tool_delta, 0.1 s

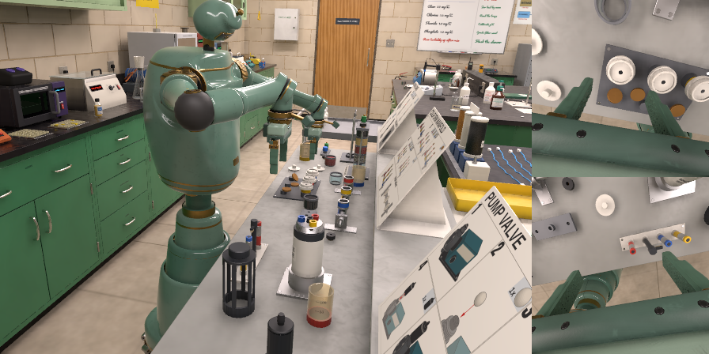R 47 368 1167, 0 100 0, -25 1 -97, 110. L 218 510 1758, -1 100 1, -24 1 -97, 74. Base. Camera 645, 1 33 94, 100 -3 0

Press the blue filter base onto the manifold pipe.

R500500500 L501499529500501500500 B500500500
